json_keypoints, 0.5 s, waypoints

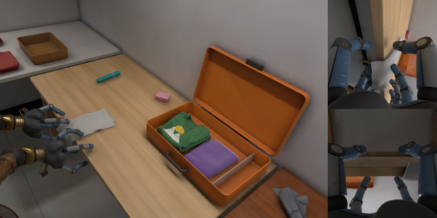R 629 -121 -19, 91 3 -41, 26 72 65, 110, tips 0 -65 179, 65 0 179, 0 65 179, -64 0 179. L 617 71 -4, 91 -6 -41, 34 69 64, 77, tips 0 49 178, 49 0 177, 0 -48 178, -48 0 178. Base. Camera 364 -925 850, 53 58 -61, 78 -62 8
{"right": {"points": [519.5, -124.9, 29.5, 612.0, -167.4, -61.3, 646.2, -74.7, 22.6], "thumb": [0.0, -64.6, 179.0], "index": [64.6, 0.1, 178.7], "middle": [0.1, 64.7, 178.7], "ring": [-64.3, 0.1, 178.7]}, "left": {"points": [508.2, 78.9, 45.2, 633.7, 104.5, 27.0, 600.9, 37.9, -35.3], "thumb": [0.0, 48.8, 177.8], "index": [48.8, -0.3, 177.3], "middle": [0.2, -47.8, 177.6], "ring": [-47.7, 0.0, 177.6]}, "base": [0.0, 0.0, 0.000]}

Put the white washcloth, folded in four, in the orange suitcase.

{"right": {"points": [519.6, -124.8, 29.5, 612.0, -167.6, -61.6, 646.3, -74.3, 22.9], "thumb": [0.0, -65.2, 178.9], "index": [65.0, 0.1, 178.8], "middle": [0.1, 65.0, 178.8], "ring": [-64.6, 0.1, 178.7]}, "left": {"points": [498.9, 71.9, 50.0, 621.1, 95.6, 27.2, 595.9, 39.7, -24.6], "thumb": [0.0, 42.6, 179.5], "index": [44.7, -0.3, 179.0], "middle": [0.2, -42.6, 179.2], "ring": [-42.4, 0.0, 179.3]}, "base": [-0.2, 0.1, 0.000]}
